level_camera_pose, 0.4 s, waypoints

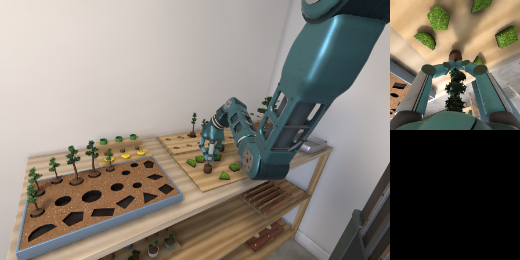R 101 397 689, 0 100 0, 83 0 -55, 3, tips 0 -8 152, 7 4 152, -11 6 152. Base. Camera 477, 4 37 93, 99 -10 0
R525599422500600500583500445003t500500500i500500500m500500500 B500500500

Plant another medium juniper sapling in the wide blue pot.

R523592421500600500584500446000t500506496i492496495m509494495
